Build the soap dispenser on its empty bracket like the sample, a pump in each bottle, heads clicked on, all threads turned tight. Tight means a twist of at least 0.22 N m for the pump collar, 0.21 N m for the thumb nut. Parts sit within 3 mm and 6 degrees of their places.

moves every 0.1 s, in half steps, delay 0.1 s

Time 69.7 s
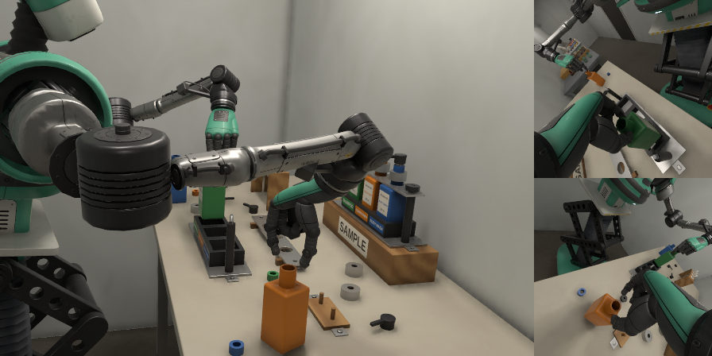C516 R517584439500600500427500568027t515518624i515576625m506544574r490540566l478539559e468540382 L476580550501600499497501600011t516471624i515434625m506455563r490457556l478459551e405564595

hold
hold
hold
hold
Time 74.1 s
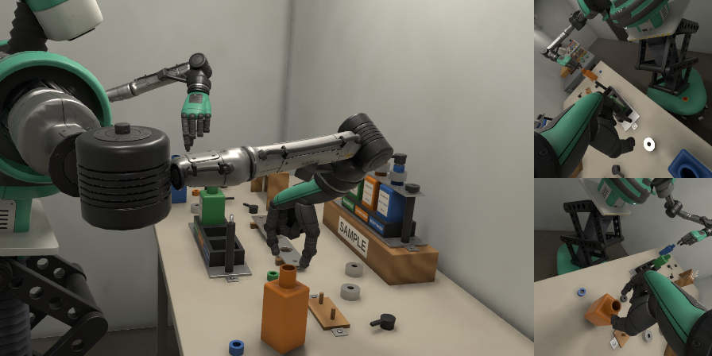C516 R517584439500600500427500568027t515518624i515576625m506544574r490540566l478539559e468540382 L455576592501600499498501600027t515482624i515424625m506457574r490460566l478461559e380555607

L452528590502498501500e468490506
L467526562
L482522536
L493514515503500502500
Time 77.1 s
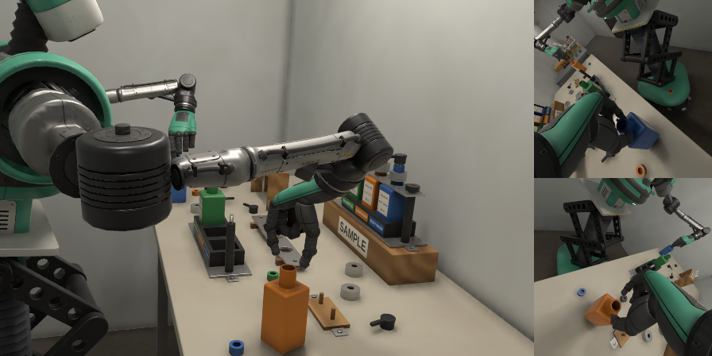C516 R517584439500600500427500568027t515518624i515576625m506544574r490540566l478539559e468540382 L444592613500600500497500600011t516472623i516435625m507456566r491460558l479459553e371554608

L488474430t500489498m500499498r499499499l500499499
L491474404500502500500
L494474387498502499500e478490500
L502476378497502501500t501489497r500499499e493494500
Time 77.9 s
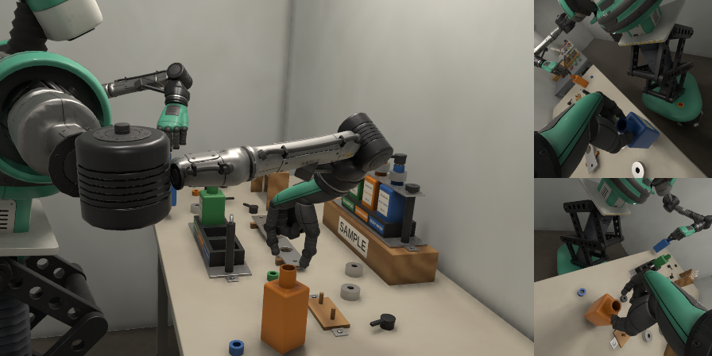C516 R517584439500600500427500568027t515518624i515576625m506544574r490540566l478539559e468540382 L444582574500600501500499600011t515471624i516435625m507455563r490458556l478458551e368554608

L546482384498502499500e587518487
L555482388498504499500e598512480
L562484392
L569486397500502500500
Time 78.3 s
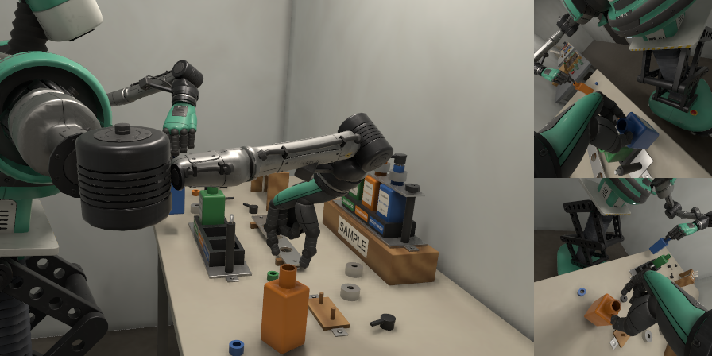C516 R517584439500600500427500568027t515518624i515576625m506544574r490540566l478539559e468540382 L453578549500600500502500600011t515471624i516435625m507455563r490458556l478458551e386558605

R500500500 L574486403
L584486409499502497500
L590490415499502497500e597484438
L585494426499502497500
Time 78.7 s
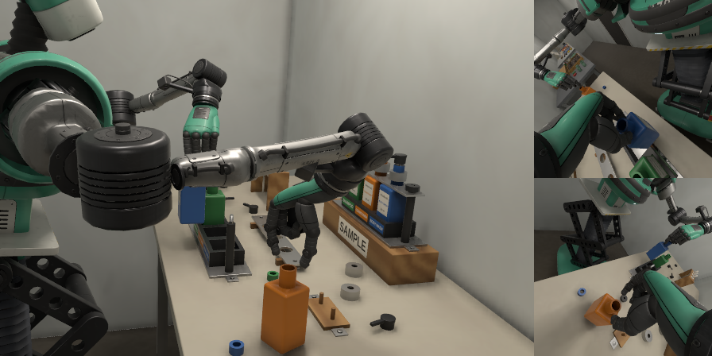C516 R517584439500600500427500568027t515518624i515576625m506544574r490540566l478539559e468540382 L469575528499600500504500600011t515471624i516435625m507455563r490458556l478458551e409558595

L577496443499502497500
L557500463
L536504481
L519510493
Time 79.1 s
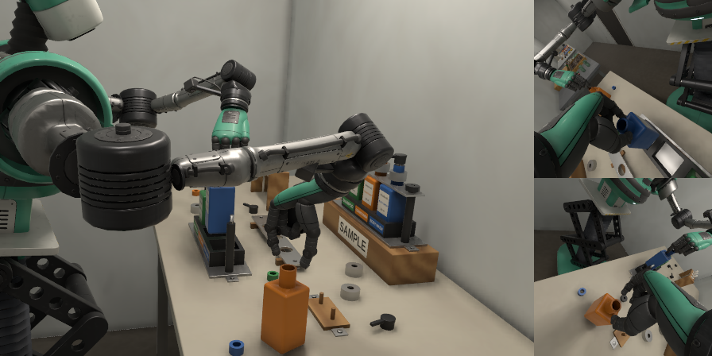C516 R517584439500600500427500568027t515518624i515576625m506544574r490540566l478539559e468540382 L484574515499600500505500600011t515471624i516435625m507455563r490458556l478458551e424555583

L506514499
L499514502
L499512502
L500508500
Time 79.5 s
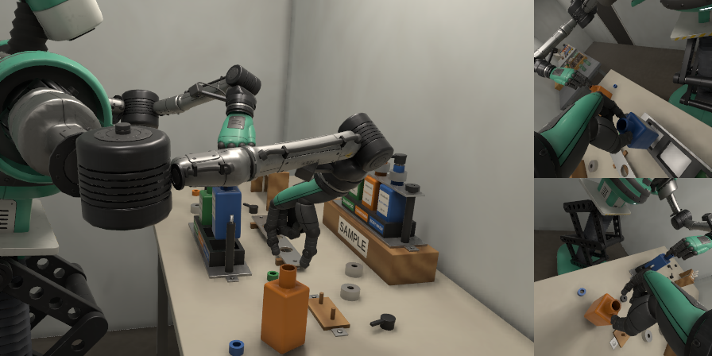C516 R517584439500600500427500568027t515518624i515576625m506544574r490540566l478539559e468540382 L487577514500600500505500600011t515471624i516435625m507455563r490458556l478458551e425555581

L500506500
L500504500
L500502500t502489497r500499499
hold
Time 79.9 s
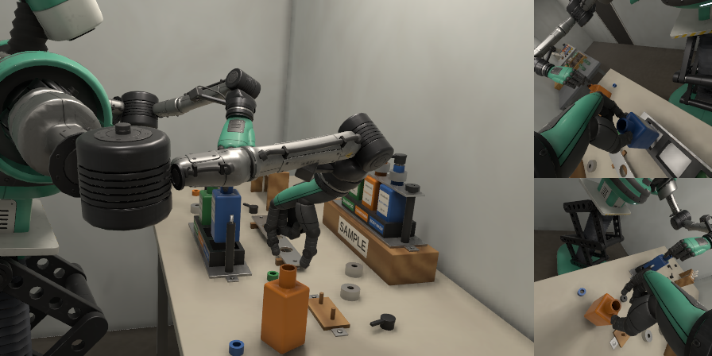C516 R517584439500600500427500568027t515518624i515576625m506544574r490540566l478539559e468540382 L487579514500600500505500600011t515471624i516435625m507455563r490458556l478458551e425556581

hold
hold
hold
hold
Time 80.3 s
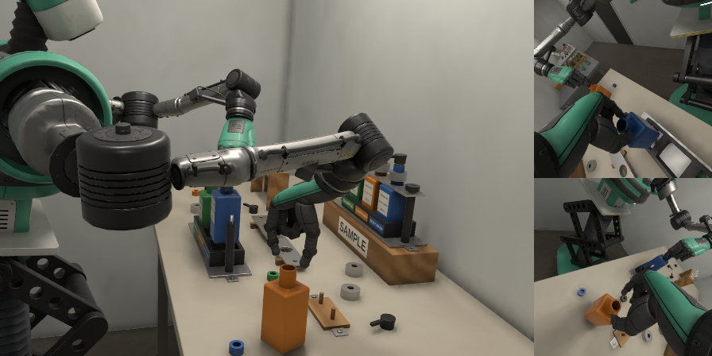C516 R517584439500600500427500568027t515518624i515576625m506544574r490540566l478539559e468540382 L487579514500600500505500600011t515471624i516435625m507455563r490457556l478458551e425556581

L500502500
L499506502501500503500
L497508501501498503500
L498506499
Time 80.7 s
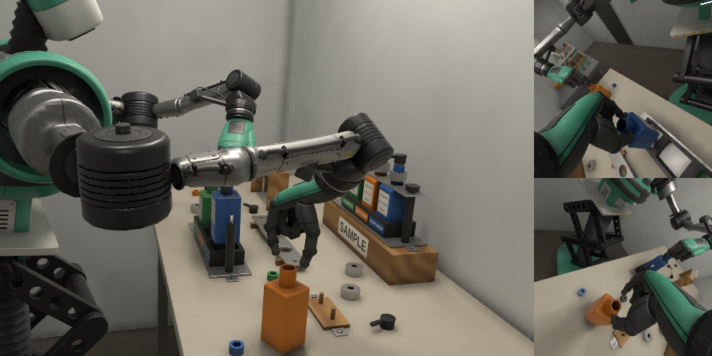C516 R517584439500600500427500568027t515518624i515576625m506544574r490540566l478539559e468540382 L487579514499600500505500600011t515471624i516435625m507455563r490457556l478458551e425557581

L500506500499498502500
L500508500
L500508500
L500510500
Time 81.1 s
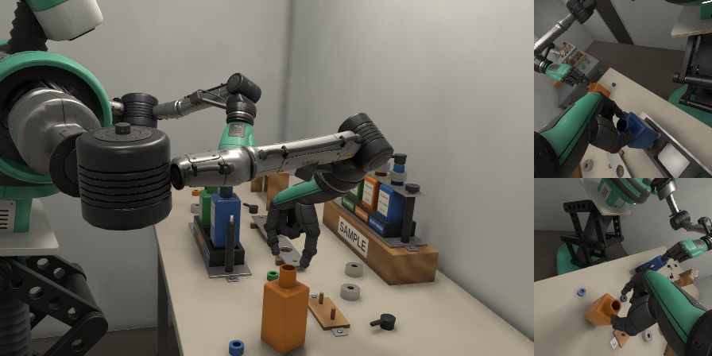C516 R517584439500600500427500568027t515518624i515576625m506544574r490540566l478539559e468540382 L487581514498600500504500600011t515471624i516435625m507455563r490457556l478458551e424558581

L499512502
L497512501
L498508499
hold
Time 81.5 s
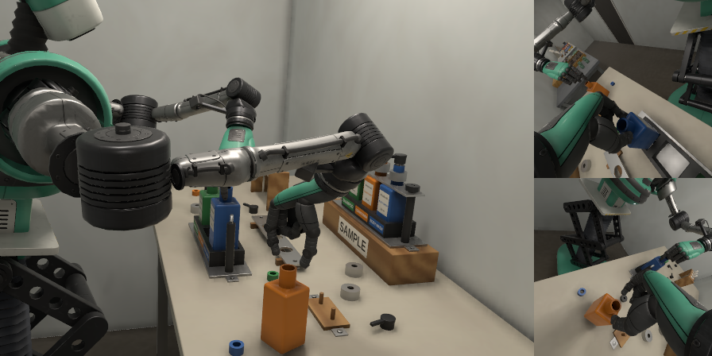C516 R517584439500600500427500568027t515518624i515576625m506544574r490540566l478539559e468540382 L487584514498600500504500600011t515471624i516435625m507455563r490457556l478458551e424559581

hold
hold
L500512500
L499526502
